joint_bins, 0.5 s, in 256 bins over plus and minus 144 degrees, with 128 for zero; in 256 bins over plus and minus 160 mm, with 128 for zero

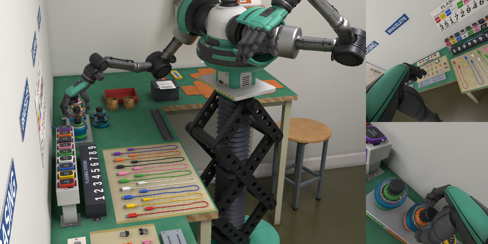R joints 23 30 -18 99 18 -76 27, 548 -263 903, -1 -2 -100, 99 -13 -1, 60, tips 14 9 124, 24 84 126, 6 84 125, -10 40 61, -22 40 55. L joints 97 123 -49 119 111 -92 3, 236 476 1279, 0 0 -100, -100 0 0, 96, tips 15 12 123, 21 -106 124, 4 -106 125, -13 -107 122, -28 -104 102. Torso joints 329. Base. Camera 1032 1515 1634, -44 -81 -39, -88 48 0

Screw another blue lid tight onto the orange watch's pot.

139 133 124 110 170 127 66 159 128 128 128 128 128 128 128 128 128 128 128 130 129 127 130 128 128 128 128 128 128 128 255 128 128 128 128 128 128 128 128 128 128 128 128 128 128 128 128 128 128 128
